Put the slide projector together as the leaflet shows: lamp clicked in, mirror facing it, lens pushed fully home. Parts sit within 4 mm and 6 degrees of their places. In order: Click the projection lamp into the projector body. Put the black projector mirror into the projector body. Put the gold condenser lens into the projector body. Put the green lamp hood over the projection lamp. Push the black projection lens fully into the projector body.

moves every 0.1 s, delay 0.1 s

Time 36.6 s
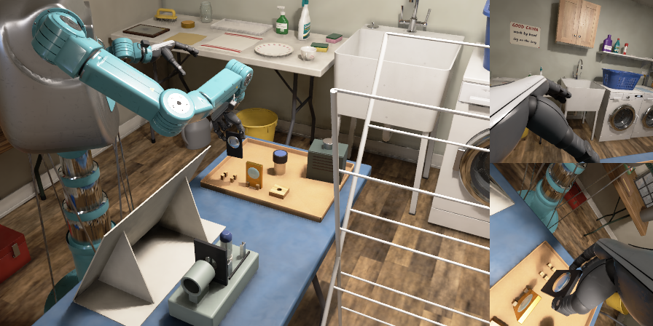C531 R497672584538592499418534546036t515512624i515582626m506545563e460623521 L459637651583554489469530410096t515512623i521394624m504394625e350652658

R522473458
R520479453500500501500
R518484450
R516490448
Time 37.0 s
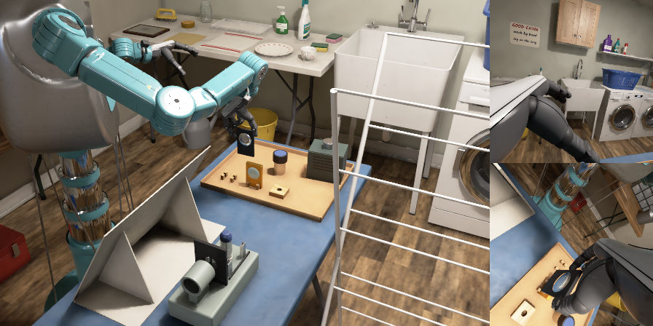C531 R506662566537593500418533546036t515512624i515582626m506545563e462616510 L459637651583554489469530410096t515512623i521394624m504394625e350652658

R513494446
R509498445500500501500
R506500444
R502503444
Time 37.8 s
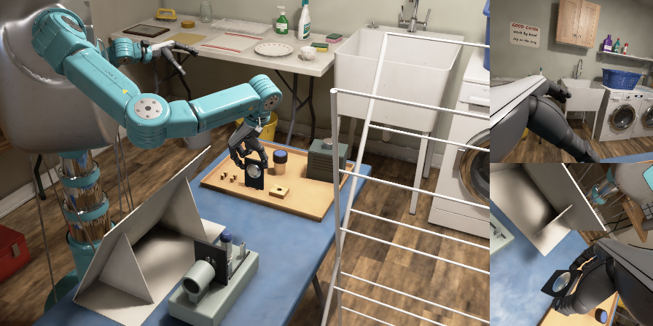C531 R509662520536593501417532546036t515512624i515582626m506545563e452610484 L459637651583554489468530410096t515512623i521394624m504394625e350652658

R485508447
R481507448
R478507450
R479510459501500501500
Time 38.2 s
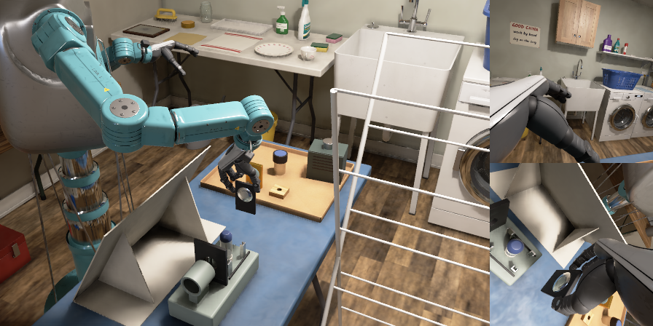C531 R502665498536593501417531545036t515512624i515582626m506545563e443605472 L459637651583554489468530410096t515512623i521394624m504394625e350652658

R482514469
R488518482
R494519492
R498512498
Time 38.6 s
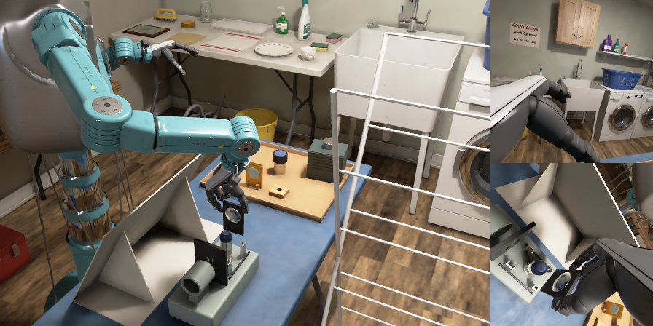C531 R496671487535594502416530545036t515512624i515582626m506545563e435601465 L459637651583554489469530410096t515512623i521394624m504394625e350652658

R500504500
hold
R500500500
hold
R500501499
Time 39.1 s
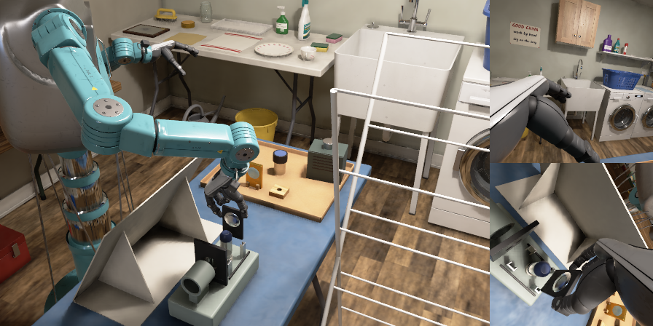C531 R496673486535594502416530545036t515512624i515582626m506545563e435602466 L459637651583554489469530410096t515512623i521394624m504394625e350652658

R500502498500501500500
R500504498
R500505498
R500505499
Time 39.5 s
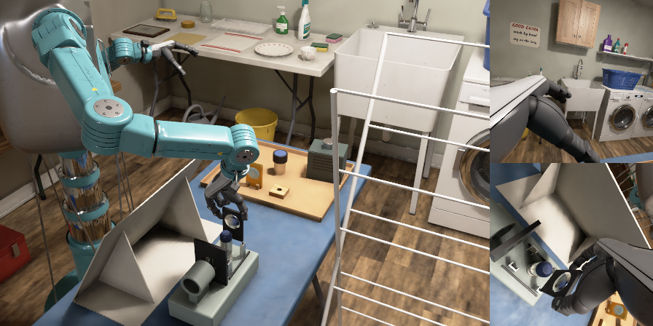C531 R496675486535594501417530546036t515512624i515582626m506545563e435602466 L459637651583554489469530410096t515512623i521394624m504394625e350652658

R500505500
R500506500
R500506500
R500505500
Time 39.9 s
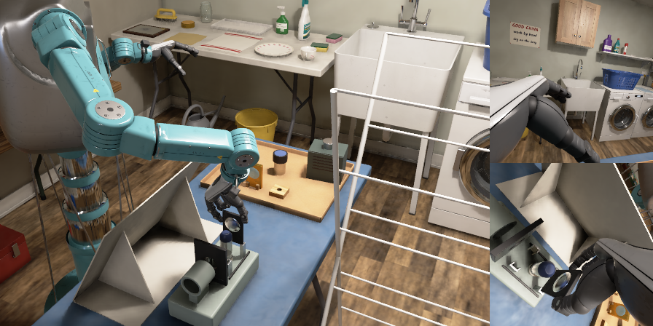C531 R496677486535594501417530546036t515512624i515582626m506545563e436603466 L459637651583554489469530410096t515512623i521394624m504394625e350652658

R500505500
R500506500
R500506500
R500505500
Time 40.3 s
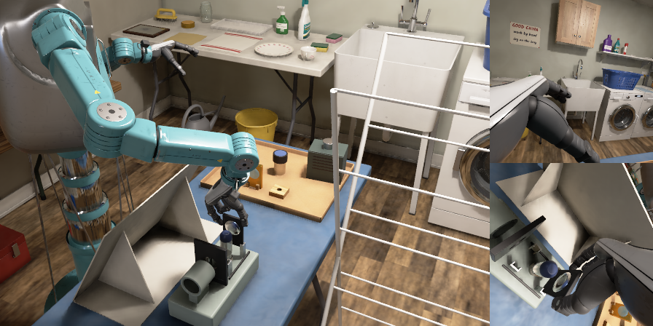C531 R496679486535594501417530546036t515512624i515582626m506545563e436605467 L459637651583554489469530410096t515512623i521394624m504394625e350652658

R500505500
R500505500
R500505500
R500505500
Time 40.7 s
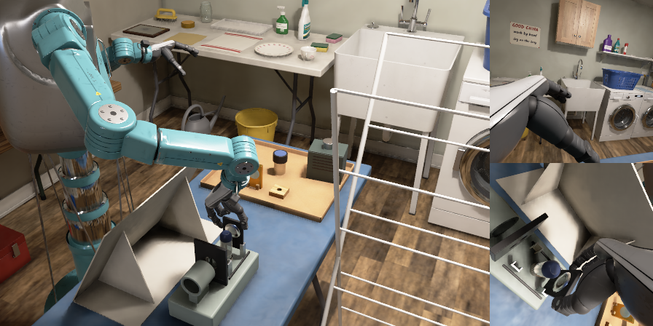C531 R496682486535594501417530546036t515512624i515582626m506545563e436606468 L459637651583554489469530410096t515512623i521394624m504394625e350652658

R500506500
R500506500
R500505500
R500505500
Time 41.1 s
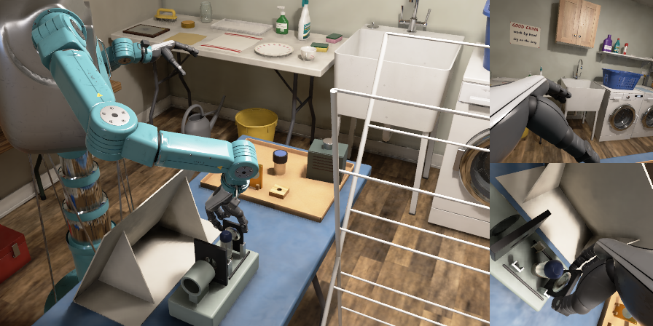C531 R496684486535594501417530546036t515512624i515582626m506545563e436607468 L459637651583554489469530410096t515512623i521394624m504394625e350652658

R500505500
R500506500
R500506500
R500504500
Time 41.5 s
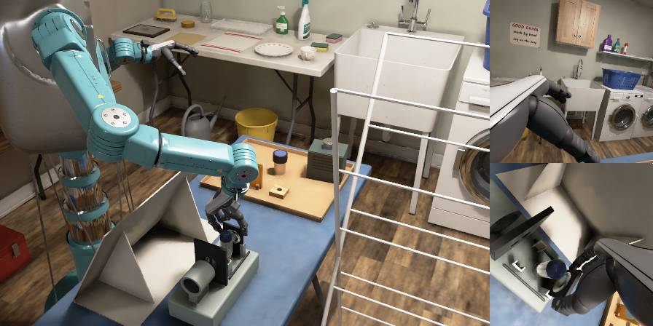C531 R496686486535594502417530546036t515512624i515582626m506545563e437608469 L459637651583554489469530410096t515512623i521394624m504394625e350652658

hold
hold
R500500500
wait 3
R500500500
hold
hold
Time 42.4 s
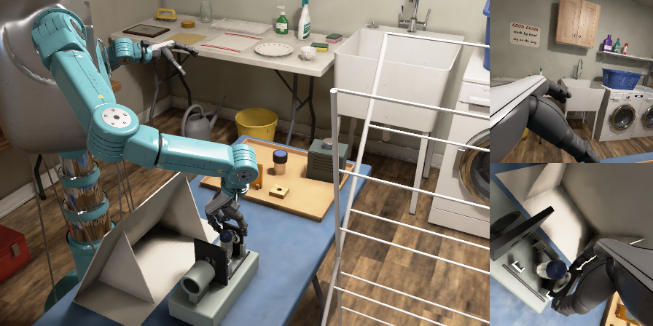C531 R495686486535594502417530546036t515512624i515581626m506545563e437609469 L459637651583554489469530410096t515512623i521394624m504394625e350652658

hold
Ri501489499
Rt500505500i500495500
Rt500499500i500501500
hold
Rt500499500i500501500
Rt500498500i500502500
Rt500497500i500503500
Rt500494500i500506500m500499505
Rt500496500m500498507
Rm500498507
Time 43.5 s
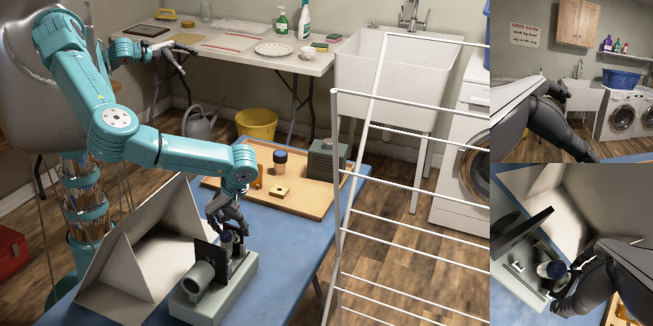C531 R496687486535594501417530546044t515507624i515586626m506544564e437609469 L459637651583554489469530410096t515512623i521394624m504394625e350652658

Rm500500506
R501495501m500501504
R503486502m500500502
R509481510500500499500m500500502
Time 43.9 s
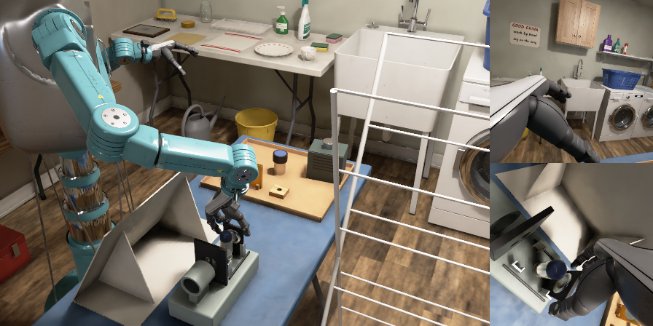C531 R496686486535594501417530546047t515504624i515589626m506543572e437608469 L459637651583554489469530410096t515512623i521394624m504394625e350652658

R517482521501500499500
R524489533502499499500
R530496542502499498500
R530501549502499498500
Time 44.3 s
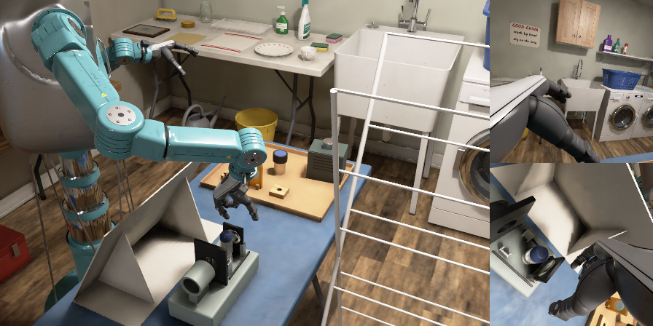C531 R502679494536593503417531546047t515504624i515589626m506543574e441609472 L459637651583554489469530410096t515512623i521394624m504394625e350652658

R527502551501499498500
R523502553501499498500
R520502555502499498500
R516502556502499498500
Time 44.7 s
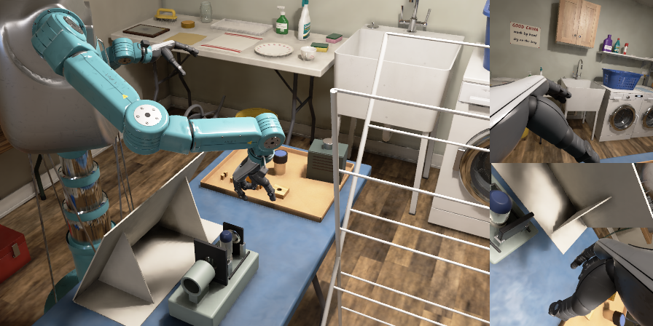C531 R514680515538592505417532546047t515504624i515589626m506543574e451614487 L459637651583554489469530410096t515512623i521394624m504394625e350652658

R513503556502499498500
R508503557502499497500
R504503557502499497500
R499502557502499498500
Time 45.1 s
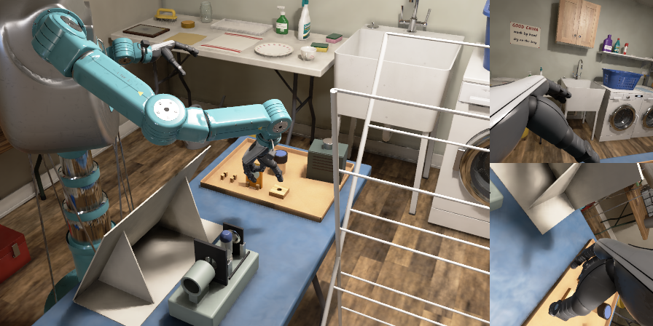C531 R520681538541591509417533545047t515504624i515589626m506543574e458617501 L459637651583554489469530410096t515512623i521394624m504394625e350652658

R494502557502499498500
R488503556502499498500e502506522
R482503554502499498500
R479505548502499498500
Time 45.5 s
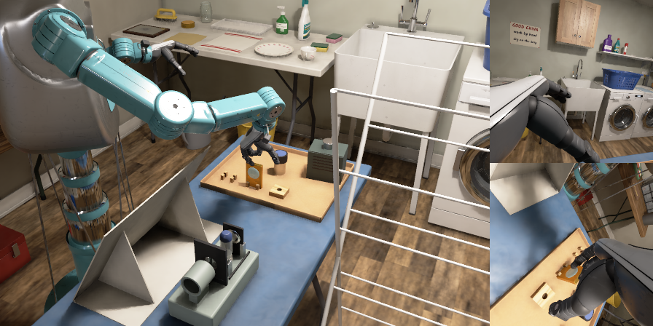C531 R518682562543589511417534545047t515504624i515589626m506543574e460620513 L459637651583554489469530410096t515512623i521394624m504394625e350652658

R480511540502499499500
R486516527
R495518514
R500515505501500499500
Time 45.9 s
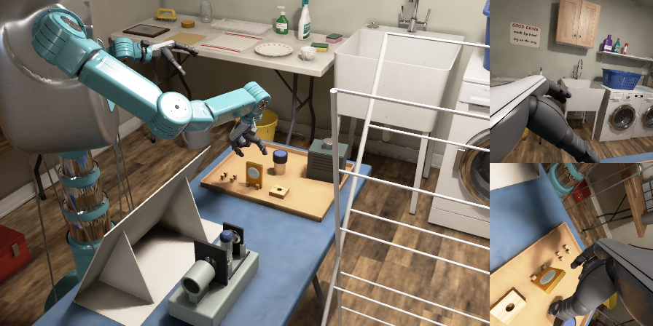C531 R511686579545588514418535545047t515504624i515589626m506543574e459624520 L459637651583554489469530410096t515512623i521394624m504394625e350652658

hold
hold
hold
hold
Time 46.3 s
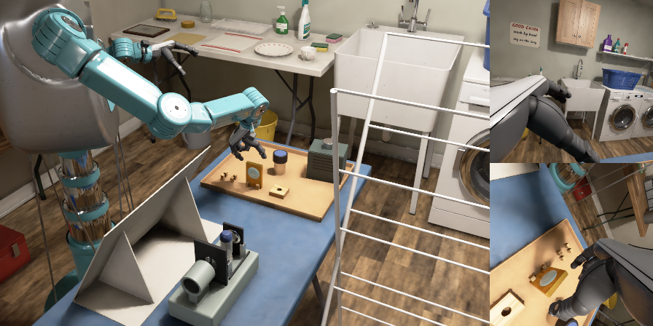C531 R511689581546588514418535545047t515504624i515589626m506543574e458625522 L459637651583554489469530410096t515512623i521394624m504394625e350652658

R501507499500500501500
R502514499
R502519500500500501500
R503521500
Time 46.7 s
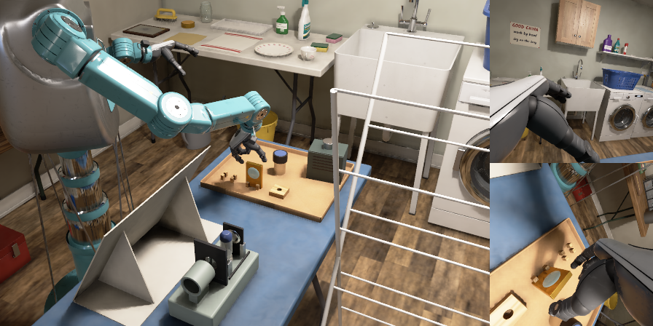C531 R511693580545588514417534545047t515504624i515589626m506543574e458625523 L459637651583554489469530410096t515512623i521394624m504394625e350652658

R503518501
R503513501
R502507500
R500503500
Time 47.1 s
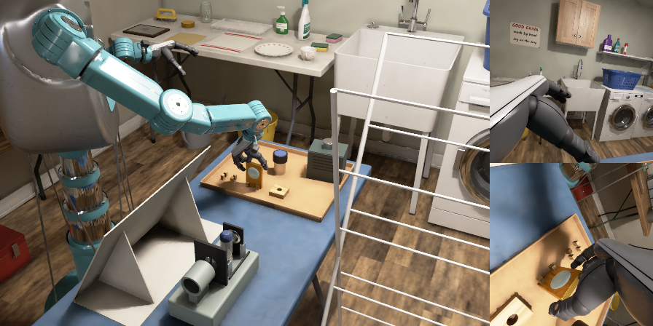C531 R512700581544589514417534545047t515504624i515589626m506543574e458626529 L459637651583554489469530410096t515512623i521394624m504394625e350652658

hold
Rt500503500i501498500
Rt500505500i501496500
Rt500505500i500496500
Rt500504500i500496500
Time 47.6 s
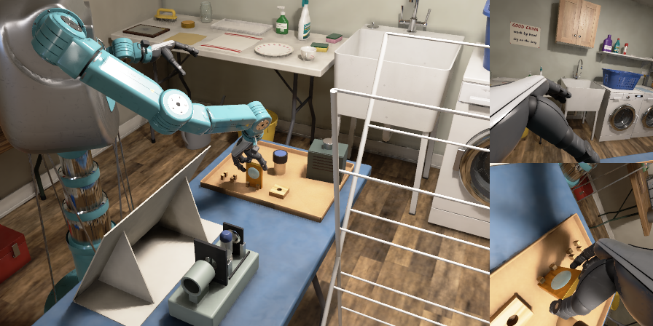C531 R512700581544589514417534545042t515507624i516586626m506543574e458626529 L459637651583554489469530410096t515512623i521394624m504394625e350652658

Rt500504500i500496500
Rt500504500i500496500
Rt500499500i500499500
Rt500504500i500495500m500500499
Rt500510499i500490499m500500497
Rt501513499i501487499
R501499500m500500497
R500492500t500514499i501486499m500500497
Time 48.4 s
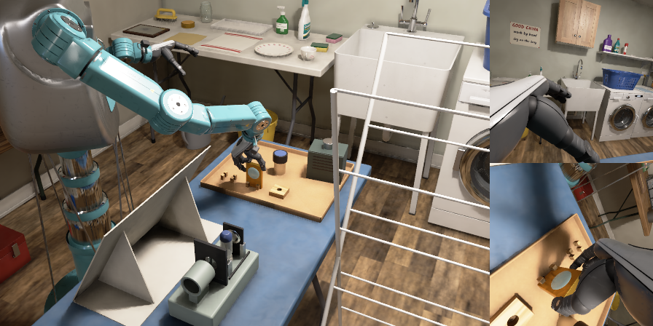C531 R512700581544589514417534545036t515512624i515583625m506543572e458626529 L459637651583554489469530410096t515512623i521394624m504394625e350652658

R500483500m500500497
R500479500t500513499i501485499m500500497
R501480500m500500497
R500487500
